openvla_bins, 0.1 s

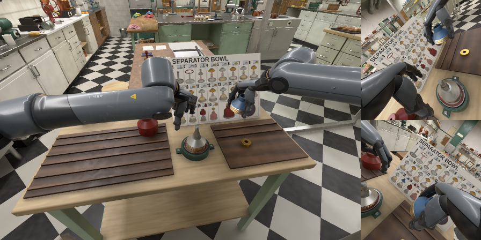R 216 -45 587, -10 79 61, -36 -60 71, 66, tips 20 11 126, 27 87 126, 6 100 125, -16 84 121. L 11 -8 556, 1 76 65, -44 59 -68, 80, tips 17 1 124, 28 -95 124, 6 -95 124, -13 -40 66. Base. Head 3 40. Camera 494, 0 -77 -64

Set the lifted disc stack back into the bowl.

113 132 123 128 128 128 135 128 128 128 128 128 128 128 128 128 128 128 128 112 123 134 128 129 129 212 128 128 128 128 128 128 128 128 128 128 128 128 128 128 128 128 128
